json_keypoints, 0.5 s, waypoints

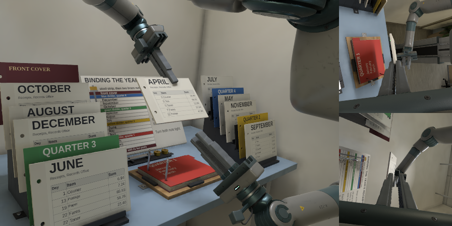R 363 93 165, 75 35 56, -57 -8 82, 14. L 547 66 290, -66 -27 -70, -71 -10 70, 4. Base. Camera -177 580 383, 80 -57 -21, -56 -82 10
{"right": {"points": [273.5, 50.8, 98.1, 373.1, 94.7, 151.5, 353.7, 92.0, 179.1]}, "left": {"points": [626.0, 97.9, 374.9, 538.8, 64.5, 298.6, 555.6, 66.9, 282.0]}, "base": [0.0, 0.0, 0.000]}

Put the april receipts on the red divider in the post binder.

{"right": {"points": [299.1, 63.0, 117.5, 398.7, 106.9, 170.9, 379.4, 104.2, 198.5]}, "left": {"points": [603.3, 64.3, 328.1, 505.3, 28.5, 268.0, 516.7, 30.3, 251.7]}, "base": [-0.1, 0.2, 0.000]}
